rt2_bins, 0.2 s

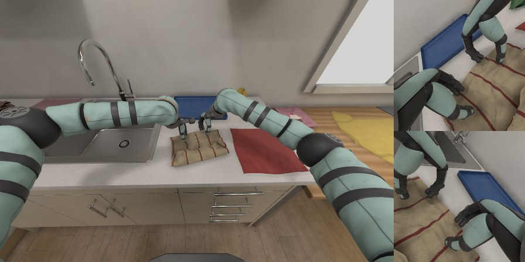R 603 -34 948, -23 8 -97, 85 50 -16, 32, tips 13 17 105, 18 62 105, 4 61 105. L 564 55 948, -15 -20 -97, -99 -3 16, 32, tips 13 -17 105, 18 -62 106, 3 -62 106. Base. Head 0 35. Camera 155 0 1364, 73 0 -68, 0 -100 0

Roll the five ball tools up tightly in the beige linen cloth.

0 132 126 123 126 111 133 157 128 128 128 128 128 128 128 128 128 135 128 122 141 113 119 158 128 128 128 128 128 128 128 128 128 128 128 128 128 128
